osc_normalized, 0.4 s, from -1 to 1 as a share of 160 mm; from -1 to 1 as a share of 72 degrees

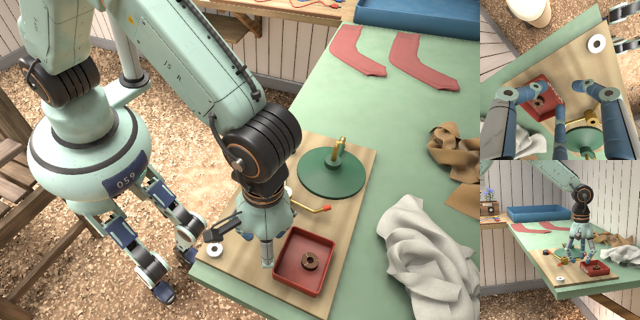R 509 -14 904, 1 0 -100, -63 77 0, 45, tips 0 -30 146, 26 15 146, -26 16 146. Base. Camera 656 -232 1417, -44 51 -74, 80 60 -6

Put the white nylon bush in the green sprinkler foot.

[-0.449, -0.235, -0.054, 0.000, 0.000, 0.000, 0.37, 0.000, 0.000, 0.000, 0.000, 0.000, 0.000, 0.000, 0.000, 0.000, 0.000, 0.000, 0.000]
